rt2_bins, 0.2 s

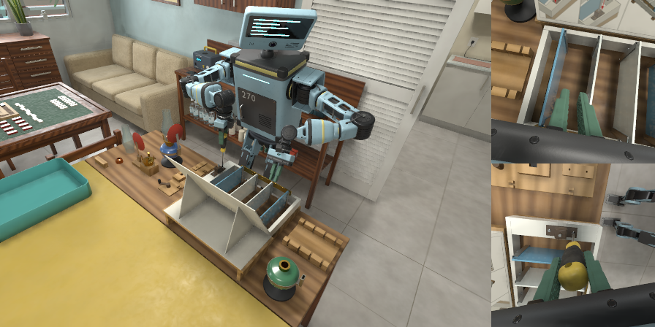R 420 59 255, 0 -1 -100, -94 -34 0, 32. L 418 362 188, 53 11 -84, 1 -99 -13, 13. Base. Camera 1250 805 942, -65 -47 -59, -63 78 7

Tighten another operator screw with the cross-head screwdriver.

0 127 128 132 128 128 128 255 128 128 128 128 128 128 224 128 128 128
